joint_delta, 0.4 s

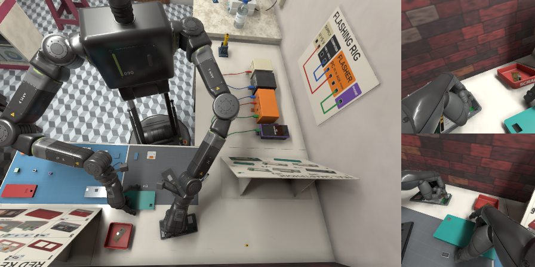R joints 53 50 -75 110 24 -54 102, 507 -149 14, 18 47 -87, 94 -33 1, 63, tips 15 -6 125, 15 100 125, 6 43 74, -10 40 66, -22 39 60. L joints 80 11 -109 58 44 -9 78, 644 -65 20, 14 -48 -87, -90 30 -31, 0, tips 21 -44 80, 17 -47 124, 6 -43 74, -10 -41 67, -22 -38 60. Torso joints 319. Base. Camera 632 16 825, -38 21 -90, 31 95 9

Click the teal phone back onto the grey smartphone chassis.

R501499500499500500500489t500508500i500491500m500500500r500500499l500500500 L495494490489505504498500t501499501i498494502m500500500r500500501l500500500 B500500500
